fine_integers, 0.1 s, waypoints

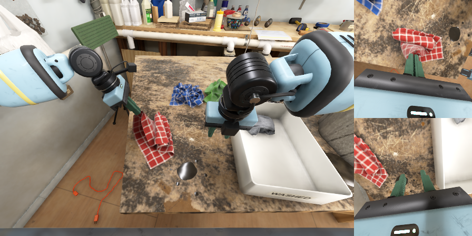R 428 -128 152, 18 -1 -98, -11 -99 -1, 39. L 539 148 143, 7 -41 -91, -98 -18 1, 2. Base. Head 0 47. Camera 184 0 483, 68 0 -73, 0 -100 0
42758,-12811,15185,31213,-1784,2800,3908,53862,14799,14256,21681,-18022,4689,182,0,0,0,-5,8208

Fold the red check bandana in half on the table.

40972,-6290,14081,30931,-5372,1884,4531,53868,14813,14260,21683,-18012,4698,160,-49,-1,3,-5,8233
